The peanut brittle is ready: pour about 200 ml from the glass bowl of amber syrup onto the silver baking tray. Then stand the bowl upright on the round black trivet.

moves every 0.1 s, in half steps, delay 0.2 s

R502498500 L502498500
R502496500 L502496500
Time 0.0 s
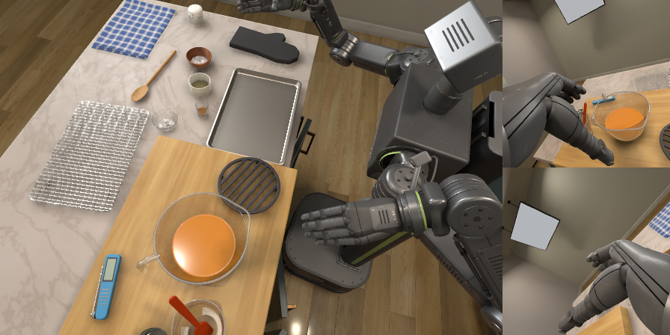C561 R511623442451483414413512547080t513490603i518589604m503590605r489590602l476588586e598688481 L540625297457587524588534532081t513510603i518411604m503411605r489410602l476412586e626642256

R502488500e500490500 L502488500e500490500
R504476500e500478500 L504476500e500478500
R504462500e500462500 L504462500e502464500
R504448498e500452500 L504450500e500452500
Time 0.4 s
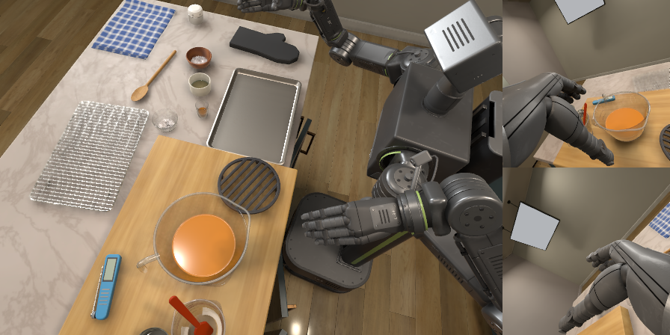C561 R511623442451483414413513547080t513490603i518589604m503590605r489590602l476588586e598687481 L540624297457587524588534532081t513510603i518411604m503411605r489410602l476412586e626641256

R504436498e496440500 L504438500e498442500
R502432500e496436502 L504432500e498438500
R502436500e498440502 L502436500e498440500
R502446500e500446500 L502446500e500446500
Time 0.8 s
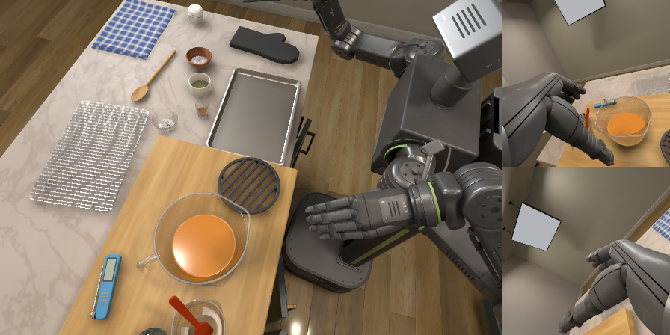C561 R511614442451483414413513547080t513490603i518589604m503590605r489590602l476588586e597680481 L540616297457587524588534532081t513510603i518411604m503411605r489410602l476412586e626634256

R504444500e500448500 L502446500e500446500
R504446500e500448500 L504446500e500448500
R504448500e500450500 L504448498e500450500
R502450500e502452500 L504450500e500452500
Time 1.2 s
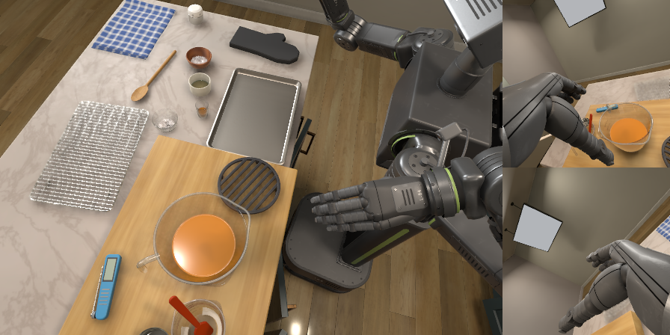C561 R511604442451483414413513547080t513490603i518589604m503590605r489590602l476588586e597670481 L540606297457587524588534532081t513510603i518411604m503411605r489410602l476412586e626624256

R502448500e500450500 L502448500e500450500
R502448500e500450500 L502448500e500450500
R504450500e500452500 L502450500e500450500
R504452500e502454500 L504454500e500454500
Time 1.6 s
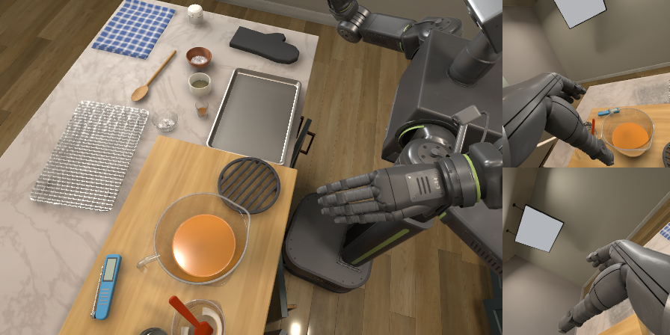C561 R511596442451483414413513547080t513490603i518589604m503590605r489590602l476588586e597662481 L540597297457587524588534532081t513510603i518411604m503411605r489410602l476412586e626616256

R504452498e502452500 L504452500e500452500
R504450498e502450500 L504450500e500452500
R504448500e500450500 L502448498e500448500
R504448500e500450500 L502448500e500450500
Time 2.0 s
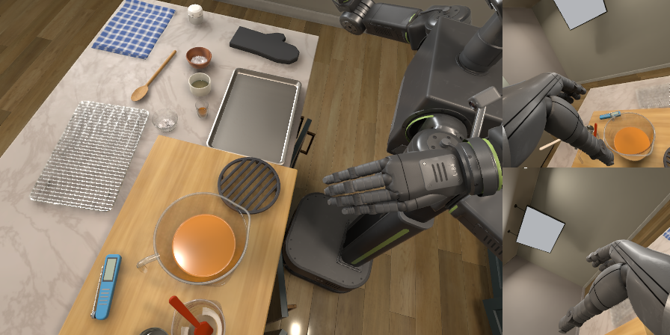C561 R511588442451483414413513547080t513490603i518589604m503590605r489590602l476588586e597654481 L540589297457587524588534532081t513510603i518411604m503411605r489410602l476412586e626608256

R502450500e500452498 L502450500e500452500
R502450500e502450498 L504450500e502452500
R502454500e504452498 L504454500e504454500
R504462500e506458498 L504462498e504460500
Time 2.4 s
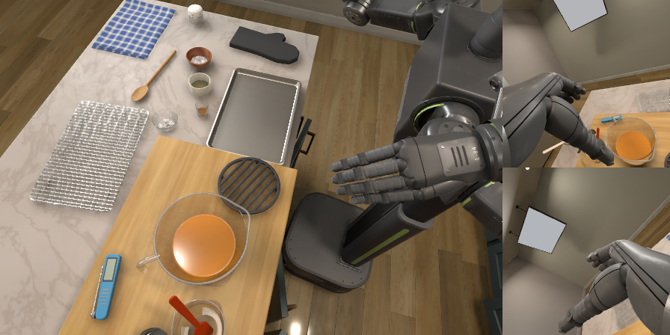C561 R511579442451483414413513547080t513490603i518589604m503590605r489590602l476588586e597645481 L540581297457587524588534532081t513510603i518411604m503411605r489410602l476412586e626599256

R504474500e504472500 L504474500e504472498
hold
hold
R502498500 L502498500
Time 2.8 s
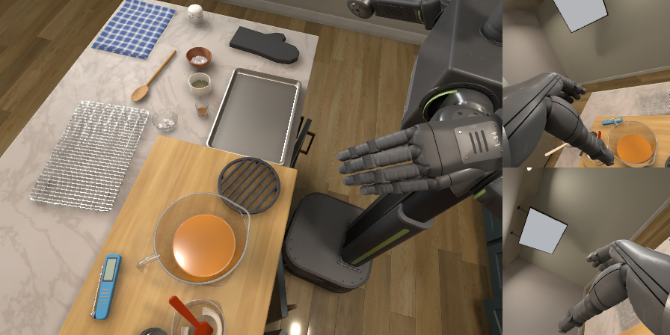C561 R511574442451483414413513547080t513490603i518589604m503590605r489590602l476588586e598638481 L540575297457587524588534532081t513510603i518411604m503411605r489410602l476412586e626593256

hold
hold
hold
hold
L502498500
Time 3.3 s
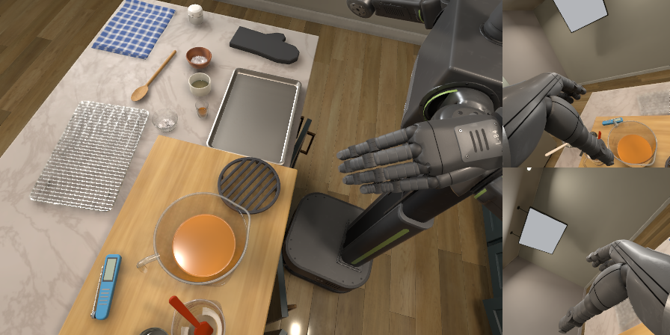C561 R511574442451483414413513547080t513490603i518589604m503590605r489590602l476588586e598638481 L540575297457587524588534532081t513510603i518411604m503411605r489410602l476412586e626592256

L496496502504498500500
L488494506510496498500
L478492511518492499500e480476497
L467492517524488497500e470470493
L455492522530486497500e460464493
L445492528538482495500e452458492
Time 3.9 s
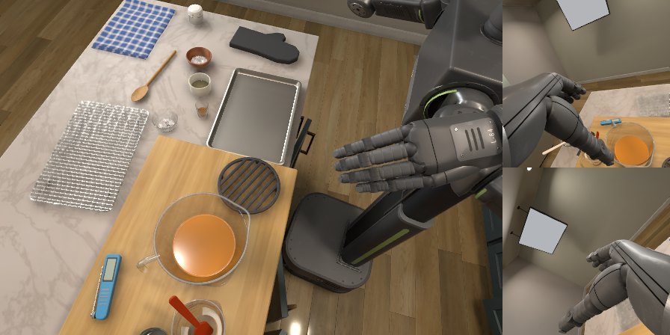C561 R511573442451483414413513547080t513490603i518589604m503590605r489590602l476588586e598638481 L538575298458586528588532535081t513510603i518411604m503411605r489410602l476412586e625590256

L433494532544478494500e442452492
L423500537552476490500e434448494
L412506543558472488500e420450493
L406516545567468486500e412454497
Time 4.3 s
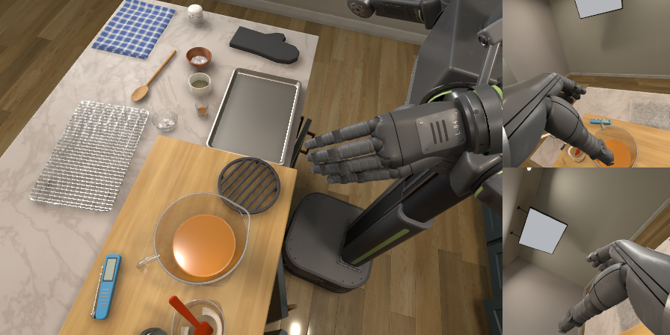C561 R511574442451483414413513547080t513490603i518589604m503590605r489590602l476588586e598638481 L529573302457581540585521549081t513510603i518411604m503411605r489410602l476412586e618583254

L398526548573464483500e402460499
L392540548579458479500e396468500
L388554548585454475500e388478504
L386572546589446471500e384490506
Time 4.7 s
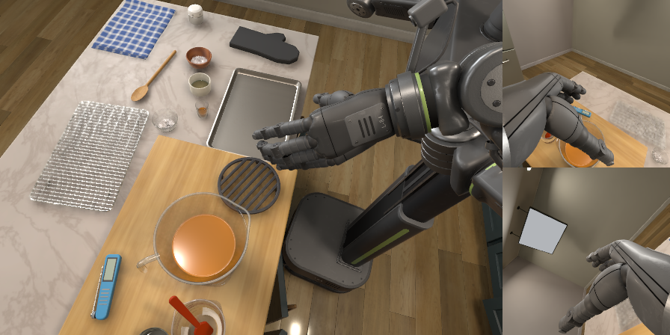C561 R511574442451483414413513547080t513490603i518589604m503590605r489590602l476588586e598638481 L513575310454567559575493566081t513510603i518411604m503411605r489410602l476412586e604575254

L388592544593442465500e382502508
L393614538595434461500
L401636531598428455500
L411656521598422449500e392552510
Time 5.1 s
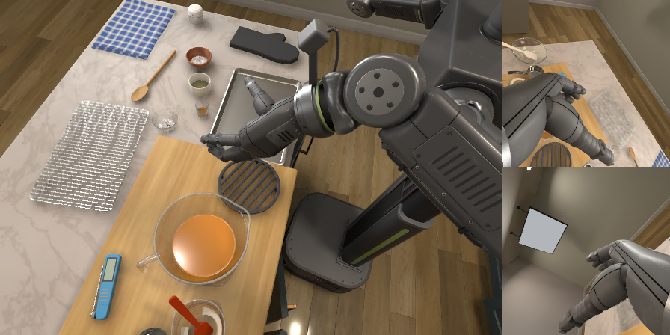C561 R511574442451483414413513547080t513490603i518589604m503590605r489590602l476588586e598638481 L494585319444542572550448569081t513510603i518411604m503411605r489410602l476412586e585572254

L425672517604416444500e402566511
L441680524614412436500e414582509
L457668541639408425500e428602505
L464628561673408416500e446622502
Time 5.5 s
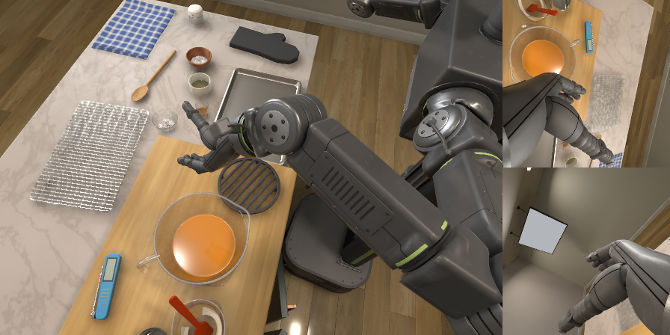C561 R511574442451483414413513547080t513490603i518589604m503590605r489590602l476588586e598638481 L475612323421520558499405531081t513510603i518411604m503411605r489410602l476412586e563583256

L462556565705410413500e472628495
L456480545717418424500e496622492
L452426502706426441500e520610489
L451406456686430456500e528594491
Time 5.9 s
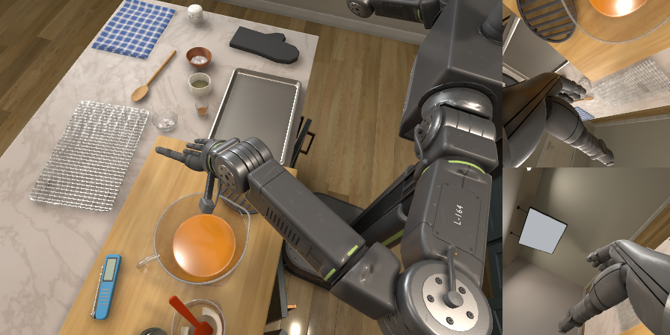C561 R510574442451483414413513547080t513490603i518589604m503590605r489590602l476588586e598638481 L467631332406519529466436431081t513510603i518411604m503410605r489410602l476412586e556602256

L457414416661430466500e536584491
L464438389641430467500e542576491
L474466375623432466500e542566493
L486494371607434466500e542556495
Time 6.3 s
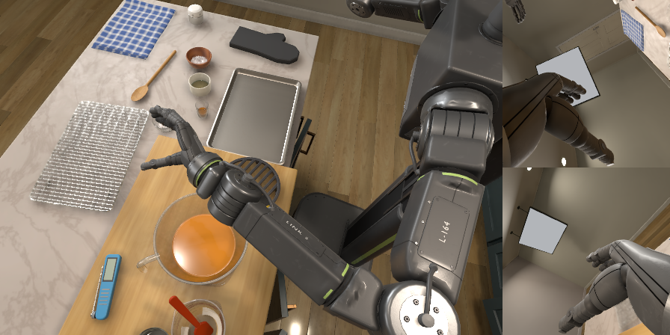C561 R511573442451483414413513547080t513490603i518589604m503590605r489590602l476588586e598638481 L459619328404523514493527404081t513510603i518411604m503410605r489410602l476412586e559613255

L496520374591438461500e542548495
L506538382579442461500
L516550394567448460500
L521556409557454462500
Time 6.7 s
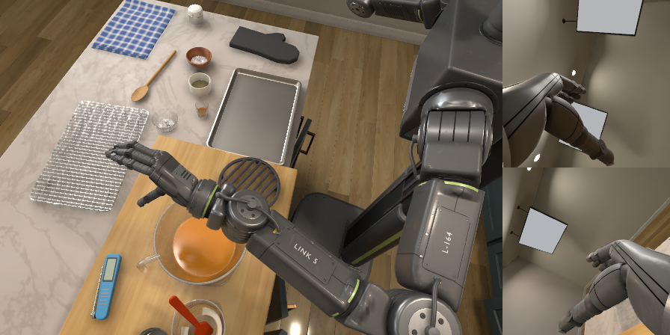C561 R511573442451483414413513547080t513490603i518589604m503590605r489590602l476588586e598638481 L456617307408539498534576445081t513510603i518411604m503410605r489410602l476412586e567623254

L527556427547462464500
L526550443539470467500
L525540459529476473500
L521528471521482481500
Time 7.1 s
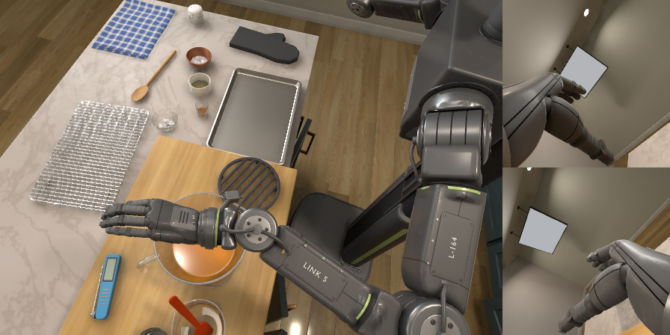C561 R511573442451483414413513547080t513490603i518589604m503590605r489590602l476588586e598638481 L458627290421561492561578487081t513510603i518411604m503410605r489410602l476412586e573628253

L515518483512488488500
hold
hold
L504498502
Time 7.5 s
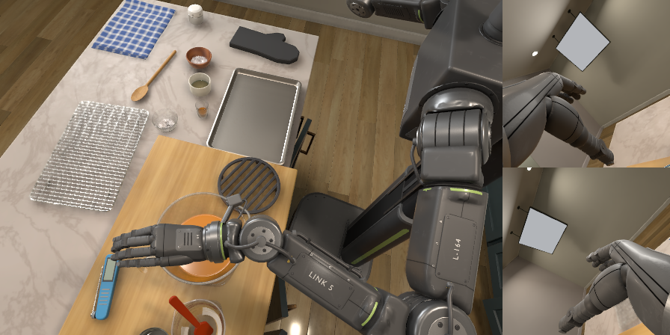C561 R511573442451483414413513547080t513490603i518589604m503590605r489590602l476588586e598638481 L462634284430571494571570506081t513510603i518411604m503410605r489410602l476412586e576629253

hold
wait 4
L506494502
hold
hold
